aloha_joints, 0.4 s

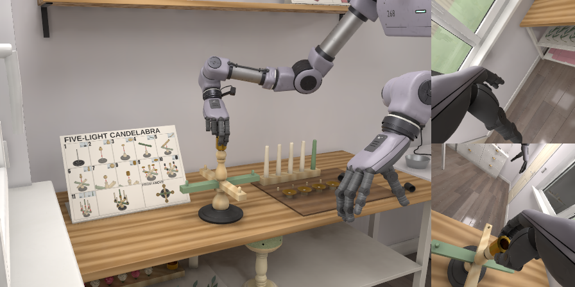R joints 23 22 77 58 -104 -90, 481 -335 268, 0 0 -100, -6 100 0, 27, tips 13 26 124, 22 69 126, 5 67 125, -11 40 62, -27 38 56. L joints -22 10 132 0 -82 0, 317 326 304, -15 17 -97, -99 4 16, 96, tips 15 12 123, 26 -105 124, 5 -106 125, -16 -106 122, -40 -102 103. Torso joints 790. Base. Camera 735 995 618, -17 -95 -26, -98 17 0
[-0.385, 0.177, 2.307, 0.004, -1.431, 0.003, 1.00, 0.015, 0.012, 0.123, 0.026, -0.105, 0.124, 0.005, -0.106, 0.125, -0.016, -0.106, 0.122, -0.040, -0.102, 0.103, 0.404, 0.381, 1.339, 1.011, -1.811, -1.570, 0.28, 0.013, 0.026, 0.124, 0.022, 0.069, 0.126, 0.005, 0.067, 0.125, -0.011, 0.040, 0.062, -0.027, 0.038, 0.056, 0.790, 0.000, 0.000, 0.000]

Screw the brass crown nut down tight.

[-0.385, 0.176, 2.307, 0.003, -1.431, 0.002, 1.00, 0.015, 0.012, 0.123, 0.026, -0.105, 0.124, 0.005, -0.106, 0.125, -0.016, -0.106, 0.122, -0.040, -0.102, 0.103, 0.092, 0.425, 1.719, 0.835, -1.297, -0.690, 0.13, 0.018, 0.053, 0.114, 0.021, 0.052, 0.121, 0.005, 0.053, 0.120, -0.011, 0.041, 0.058, -0.027, 0.039, 0.053, 0.790, 0.000, 0.000, 0.000]
